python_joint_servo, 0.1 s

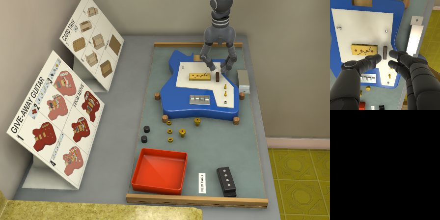R joints 129 46 -130 108 -73 22 -50, 730 -348 116, -1 0 -100, -96 -28 1, 17, tips 0 -21 176, 15 19 178, -15 20 177. Torso joints 548. Base. Camera 490 762 911, 29 -68 -67, -93 -35 -5
arm.servo_j([2.254, 0.798, -2.263, 1.883, -1.275, 0.392, -0.879])
arm.gripper.move(0.017)
arm.move_thumb(0.000, -0.021, 0.176)
arm.move_index(0.015, 0.019, 0.178)
arm.move_middle(-0.015, 0.020, 0.177)
torso.move(0.548)
base.move(0.000, 0.000, 0.000)

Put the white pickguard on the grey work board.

arm.servo_j([2.255, 0.801, -2.263, 1.886, -1.274, 0.389, -0.879])
arm.gripper.move(0.005)
arm.move_thumb(0.000, -0.017, 0.175)
arm.move_index(0.015, 0.016, 0.177)
arm.move_middle(-0.015, 0.016, 0.177)
